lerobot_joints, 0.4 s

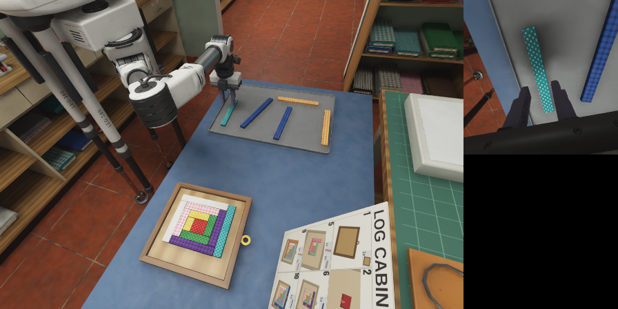R joints 36 100 -86 140 -80 85 0, 495 177 69, 0 -1 -100, 97 24 0, 32. Torso joints 592. Base. Camera 958 -429 638, -40 50 -77, 84 54 -9
{"j1.pos": 35.5, "j2.pos": 100.3, "j3.pos": -86.0, "j4.pos": 139.6, "j5.pos": -80.1, "j6.pos": 85.3, "j7.pos": 0.0, "grip.pos": 29, "t1.pos": 591.8, "forward.pos": 0.0, "left.pos": 0.0, "turn_left.pos": 0.0}

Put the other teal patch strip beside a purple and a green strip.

{"j1.pos": 35.3, "j2.pos": 98.7, "j3.pos": -90.6, "j4.pos": 140.3, "j5.pos": -85.0, "j6.pos": 83.2, "j7.pos": 1.2, "grip.pos": 29, "t1.pos": 591.8, "forward.pos": 0.0, "left.pos": 0.0, "turn_left.pos": 0.0}
